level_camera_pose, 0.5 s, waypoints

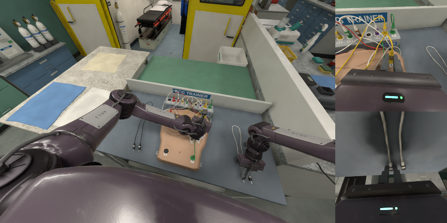R 415 700 83, -11 82 -56, 98 0 -20, 12. L 232 614 394, 43 57 70, 85 0 -53, 12. Base. Camera 718, 0 80 60, 100 0 0
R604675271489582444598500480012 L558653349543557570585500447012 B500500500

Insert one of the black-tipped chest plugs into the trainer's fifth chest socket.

R604675271489582444598500480000 L558659348543558569585500447000
